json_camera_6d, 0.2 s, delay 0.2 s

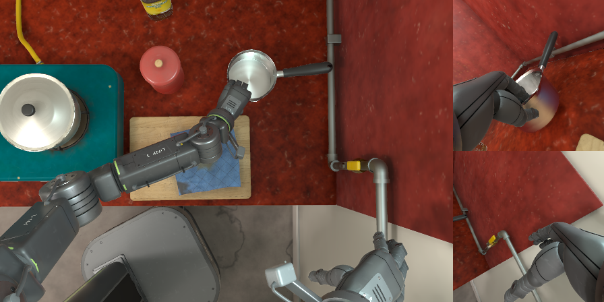R 158 139 500, -1 4 100, 88 -47 3, 81, tips 13 -10 103, 18 89 104, 3 90 105, -11 90 102, -24 88 86. L 43 -135 974, 17 -26 95, -49 81 31, 0, tips 13 -32 104, 17 -44 106, 3 -43 104, -11 -46 101, -23 -54 92. Camera 1700, 1 -4 -100
{"right": {"position": [0.158, 0.139, 0.500], "rotation": [-0.467, -0.884, 0.032, 0.884, -0.466, 0.033], "gripper": 0.081, "thumb": [0.013, -0.010, 0.103], "index": [0.018, 0.089, 0.104], "middle": [0.003, 0.090, 0.105], "ring": [-0.011, 0.090, 0.102], "little": [-0.024, 0.088, 0.086]}, "left": {"position": [0.043, -0.135, 0.974], "rotation": [0.853, 0.522, -0.007, -0.494, 0.812, 0.310], "gripper": 0.000, "thumb": [0.013, -0.032, 0.104], "index": [0.017, -0.044, 0.106], "middle": [0.003, -0.043, 0.104], "ring": [-0.011, -0.046, 0.101], "little": [-0.023, -0.054, 0.092]}}

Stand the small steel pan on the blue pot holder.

{"right": {"position": [0.158, 0.139, 0.500], "rotation": [-0.467, -0.883, 0.031, 0.884, -0.467, 0.032], "gripper": 0.081, "thumb": [0.013, -0.010, 0.103], "index": [0.018, 0.089, 0.104], "middle": [0.003, 0.090, 0.105], "ring": [-0.011, 0.090, 0.102], "little": [-0.024, 0.088, 0.086]}, "left": {"position": [0.037, -0.126, 0.972], "rotation": [0.851, 0.525, -0.009, -0.495, 0.808, 0.320], "gripper": 0.000, "thumb": [0.016, -0.061, 0.090], "index": [0.016, -0.024, 0.096], "middle": [0.004, -0.039, 0.102], "ring": [-0.010, -0.043, 0.101], "little": [-0.023, -0.052, 0.091]}}
